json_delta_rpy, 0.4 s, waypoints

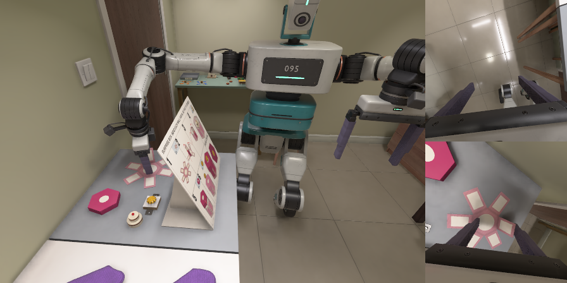R 401 -495 28, -25 -13 -96, -86 -43 28, 95. L 426 199 172, 0 0 -100, 0 -100 0, 128. Base. Camera 943 -115 512, -82 -19 -55, -22 98 -1

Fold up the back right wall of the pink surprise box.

{"right": {"position": {"x": 1.9, "y": 1.4, "z": -7.6}, "rotation": {"roll": -1.7, "pitch": 4.1, "yaw": -0.1}, "grip": 0.69}, "left": {"position": {"x": 1.0, "y": -0.9, "z": -0.3}, "rotation": {"roll": 0.1, "pitch": 0.1, "yaw": 0.0}}, "base": {"forward": -0.1, "left": 0.0, "turn_left": 0.0}}
